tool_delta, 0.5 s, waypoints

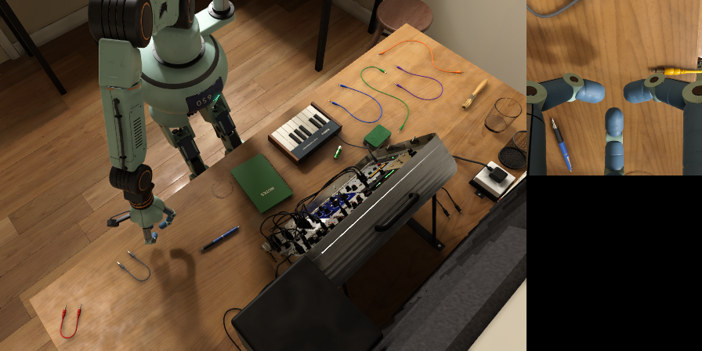R -331 1053 431, 0 99 -14, 0 14 99, 21, tips 0 -18 133, 16 9 133, -16 9 133. Base. Camera 1099, -2 87 50, 100 3 0

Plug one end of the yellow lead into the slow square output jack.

R508517498500498483501t500500500i500500500m500500500 B500500500
